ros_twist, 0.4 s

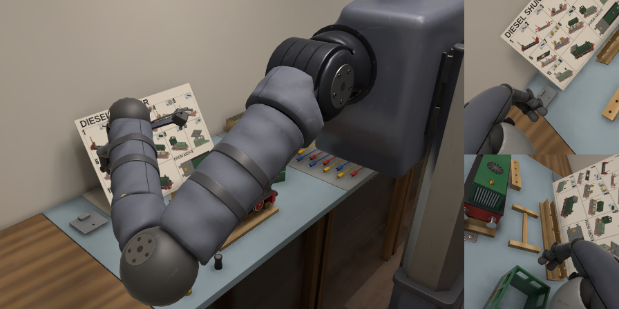R 481 -265 111, 0 0 -100, 44 90 0, 82, tips 15 -2 124, 24 95 125, 6 95 125, -10 40 66, -21 39 60. L 437 300 262, 0 0 -100, -94 34 0, 60, tips 15 -9 124, 24 -84 125, 6 -84 125, -10 -40 66, -21 -39 60. Base. Camera -257 766 774, 58 -66 -48, -75 -66 0

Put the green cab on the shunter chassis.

right_twist: {linear: {x: 0.002, y: -0.002, z: -0.070}, angular: {x: 0.00, y: 0.00, z: 0.00}}
right_gripper: {position: 0.082}
right_thumb: {thumb_x: 0.000, thumb_y: 0.000, thumb_z: 0.000}
right_index: {index_x: 0.000, index_y: 0.000, index_z: 0.000}
right_middle: {middle_x: 0.000, middle_y: 0.000, middle_z: 0.000}
right_ring: {ring_x: 0.000, ring_y: 0.000, ring_z: 0.000}
right_little: {little_x: 0.000, little_y: 0.000, little_z: 0.000}
left_twist: {linear: {x: 0.000, y: 0.000, z: 0.000}, angular: {x: 0.00, y: 0.00, z: 0.00}}
left_gripper: {position: 0.060}
left_thumb: {thumb_x: 0.000, thumb_y: 0.000, thumb_z: 0.000}
left_index: {index_x: 0.000, index_y: 0.000, index_z: 0.000}
left_middle: {middle_x: 0.000, middle_y: 0.000, middle_z: 0.000}
left_ring: {ring_x: 0.000, ring_y: 0.000, ring_z: 0.000}
left_little: {little_x: 0.000, little_y: 0.000, little_z: 0.000}
cmd_vel: {linear: {x: 0.000, y: 0.000}, angular: {z: 0.000}}
